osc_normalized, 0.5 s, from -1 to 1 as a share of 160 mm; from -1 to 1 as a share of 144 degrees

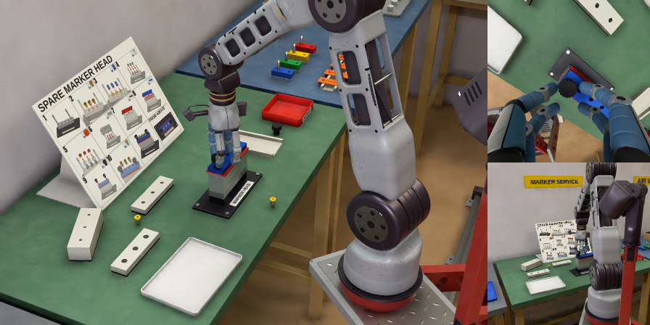R 477 -402 142, -1 0 -100, -15 -99 0, 31, tips 18 -24 146, 18 24 146, -18 22 146, -18 -23 146. Base. Camera 1003 909 1078, -33 -76 -56, -91 41 0

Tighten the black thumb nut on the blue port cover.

[0.060, -0.104, 0.000, 0.003, -0.001, 0.443, 0.49, 0.000, 0.000, 0.000, 0.000, 0.000, 0.000, 0.000, 0.000, 0.000, 0.000, 0.000, 0.000, 0.000, 0.000, 0.000]
